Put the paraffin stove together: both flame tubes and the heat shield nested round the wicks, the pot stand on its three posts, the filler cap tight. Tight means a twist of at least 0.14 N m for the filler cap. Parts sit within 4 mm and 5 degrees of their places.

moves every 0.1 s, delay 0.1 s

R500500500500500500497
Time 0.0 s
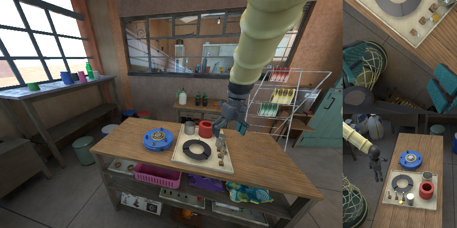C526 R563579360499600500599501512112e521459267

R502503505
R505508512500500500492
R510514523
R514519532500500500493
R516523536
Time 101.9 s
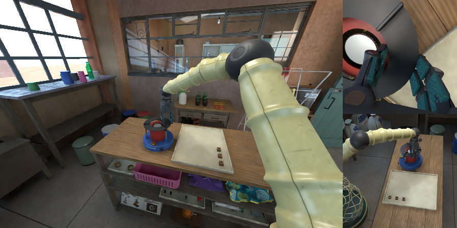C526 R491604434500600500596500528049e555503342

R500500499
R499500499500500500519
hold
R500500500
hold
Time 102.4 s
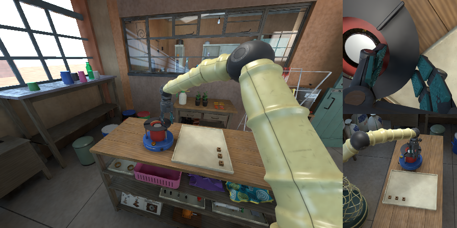C526 R491605434500600500596500528067e556503343

R500500500
hold
hold
R500489500
R501477500
R503465498
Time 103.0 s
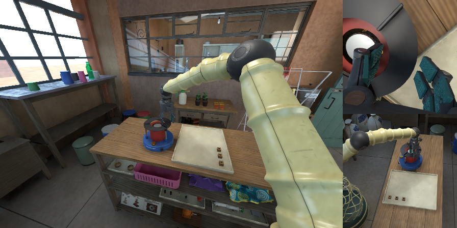C526 R491602434500600500596500528068e556503342

R508461497
R517462496
R524469495e521487488
R522478495
R515487497
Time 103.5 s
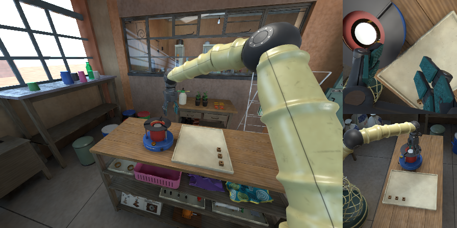C526 R499584432500600500596500528068e562495336

R506494498
R501498499
hold
hold
hold
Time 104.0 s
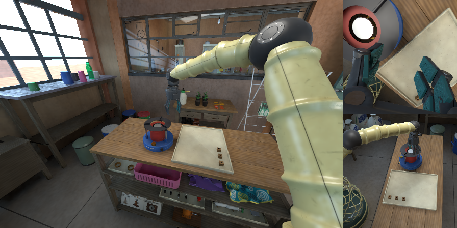C526 R502581432500600500596500528068e565493333

hold
hold
hold
hold
hold
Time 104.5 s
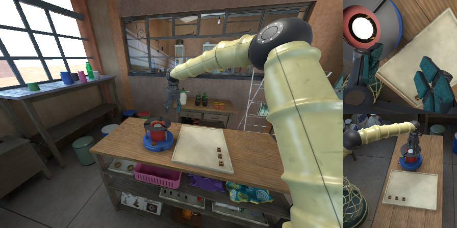C526 R502581432500600500596500528068e565493334

hold
hold
hold
hold
hold
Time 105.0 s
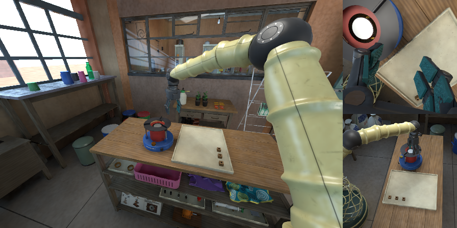C526 R502581432500600500596500528068e565493334

done
